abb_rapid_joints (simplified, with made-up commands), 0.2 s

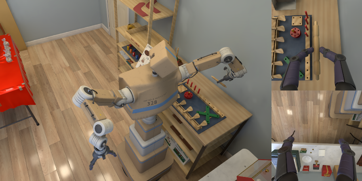R joints -6 132 1 104 -71 38 23, 288 -520 347, 0 0 -100, 0 100 0, 126, tips 0 -74 146, 0 74 147. L joints -35 136 -43 85 -41 49 3, 97 676 247, -50 -1 -87, -1 100 0, 13, tips 0 15 146, 0 -15 146. Torso joints 567. Base. Camera 783 -625 1417, -59 37 -72, 52 86 2
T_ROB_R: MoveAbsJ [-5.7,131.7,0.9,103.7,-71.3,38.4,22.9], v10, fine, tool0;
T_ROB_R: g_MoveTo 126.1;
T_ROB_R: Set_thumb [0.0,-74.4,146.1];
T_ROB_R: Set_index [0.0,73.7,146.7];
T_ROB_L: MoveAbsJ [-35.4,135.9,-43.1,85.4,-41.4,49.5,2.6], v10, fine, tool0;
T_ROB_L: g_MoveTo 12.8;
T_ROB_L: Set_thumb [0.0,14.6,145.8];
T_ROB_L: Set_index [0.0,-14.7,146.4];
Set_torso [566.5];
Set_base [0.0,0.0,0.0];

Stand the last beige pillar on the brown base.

T_ROB_R: MoveAbsJ [-4.7,131.5,0.4,104.2,-71.6,38.2,22.8], v20, fine, tool0;
T_ROB_R: Set_index [0.0,73.6,146.8];
T_ROB_L: MoveAbsJ [-34.6,135.9,-43.7,86.0,-41.4,49.0,2.5], v20, fine, tool0;
T_ROB_L: g_MoveTo 0.5;
T_ROB_L: Set_thumb [0.0,6.9,142.9];
T_ROB_L: Set_index [0.0,-4.2,142.2];
Set_base [-13.8,-4.7,0.0];
